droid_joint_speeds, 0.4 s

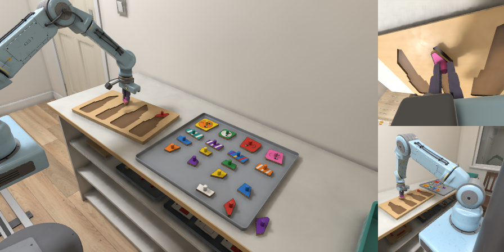R joints -16 57 -18 85 19 54 -42, 646 78 57, -3 13 -99, 15 -98 -14, 11. Torso joints 518. Base. Camera -9 -882 637, 64 53 -55, 66 -75 4

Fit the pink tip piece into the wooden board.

[0.02, 0.03, 0.03, 0.03, 0.06, -0.10, -0.01, 1.00, 0.000, 0.000, 0.000, 0.000]
